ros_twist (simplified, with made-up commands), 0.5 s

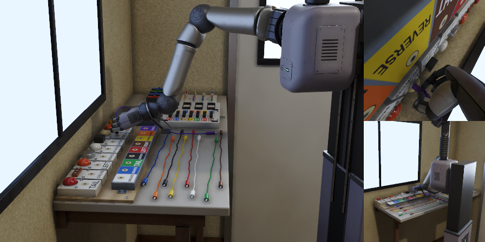R 565 -376 51, 56 -72 -40, 76 64 -10, 2, tips 14 27 90, 15 47 92, 5 38 52, -9 36 47. Base. Camera 586 1248 543, -14 -95 -28, -99 15 0

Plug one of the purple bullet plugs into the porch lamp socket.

twist: {linear: {x: -0.002, y: 0.001, z: -0.003}, angular: {x: 0.18, y: 0.14, z: -0.03}}
gripper: {position: 0.000}
thumb: {thumb_x: 0.001, thumb_y: 0.009, thumb_z: -0.003}
index: {index_x: 0.002, index_y: -0.008, index_z: -0.005}
middle: {middle_x: 0.000, middle_y: 0.000, middle_z: 0.000}
ring: {ring_x: 0.000, ring_y: 0.000, ring_z: 0.000}
cmd_vel: {linear: {x: 0.000, y: 0.000}, angular: {z: 0.000}}
